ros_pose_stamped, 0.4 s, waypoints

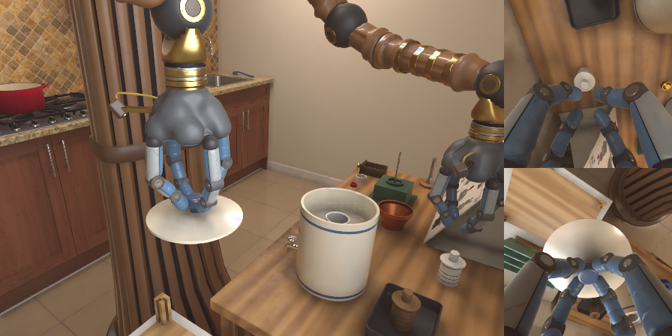R 503 -204 276, 0 0 -100, 0 100 0, 24, tips 0 -20 178, 21 2 178, 0 23 179, -23 2 179. L 751 290 164, -1 0 -100, -66 -75 1, 31, tips 0 25 179, 26 0 179, 0 -25 179, -26 0 179. Base. Camera 951 -454 545, -71 59 -39, 64 77 1
right_pose: {position: {x: 0.5026, y: -0.2041, z: 0.2760}, orientation: {x: -0.001, y: -1.000, z: 0.000, w: 0.001}}
right_gripper: {position: 0.0239}
right_thumb: {thumb_x: 0.0000, thumb_y: -0.0202, thumb_z: 0.1775}
right_index: {index_x: 0.0208, index_y: 0.0016, index_z: 0.1785}
right_middle: {middle_x: 0.0000, middle_y: 0.0233, middle_z: 0.1787}
right_ring: {ring_x: -0.0233, ring_y: 0.0019, ring_z: 0.1786}
left_pose: {position: {x: 0.7507, y: 0.2896, z: 0.1644}, orientation: {x: 0.935, y: -0.355, z: -0.005, w: 0.002}}
left_gripper: {position: 0.0312}
left_thumb: {thumb_x: 0.0000, thumb_y: 0.0254, thumb_z: 0.1790}
left_index: {index_x: 0.0261, index_y: -0.0002, index_z: 0.1790}
left_middle: {middle_x: -0.0004, middle_y: -0.0255, middle_z: 0.1785}
left_ring: {ring_x: -0.0261, ring_y: 0.0001, ring_z: 0.1789}
base: {forward: 0.0000, left: 0.0000, turn_left: 0.000}

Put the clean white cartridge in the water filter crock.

right_pose: {position: {x: 0.5021, y: -0.2043, z: 0.2773}, orientation: {x: -0.001, y: -1.000, z: 0.000, w: 0.002}}
right_gripper: {position: 0.0101}
right_thumb: {thumb_x: 0.0030, thumb_y: 0.0009, thumb_z: 0.1637}
right_index: {index_x: -0.0021, index_y: 0.0037, index_z: 0.1655}
right_middle: {middle_x: -0.0041, middle_y: -0.0115, middle_z: 0.1539}
right_ring: {ring_x: 0.0077, ring_y: 0.0032, ring_z: 0.1587}
left_pose: {position: {x: 0.7569, y: 0.2905, z: 0.0873}, orientation: {x: 0.935, y: -0.355, z: -0.003, w: -0.001}}
left_gripper: {position: 0.0311}
left_thumb: {thumb_x: 0.0000, thumb_y: 0.0253, thumb_z: 0.1790}
left_index: {index_x: 0.0266, index_y: -0.0002, index_z: 0.1786}
left_middle: {middle_x: -0.0004, middle_y: -0.0254, middle_z: 0.1785}
